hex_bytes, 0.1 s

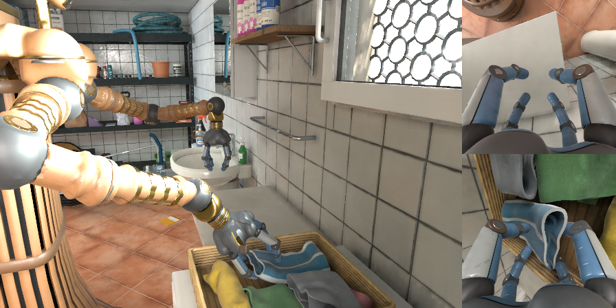R 88 510 809, 64 75 18, -70 47 54, 56, tips 0 -39 179, 37 0 178, 0 37 178, -37 0 178. L -70 447 1511, 0 100 0, -68 0 73, 64, tips 0 42 179, 42 0 179, 0 -42 179, -42 0 179. Base. Camera 611, 0 25 97, 100 1 0

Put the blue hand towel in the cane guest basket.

8087F8800800800800B048008127FB7F27FA7FE8087E87FD81E7FC7FB800800800800800800AB6800800800800800800800800800800800800800800800
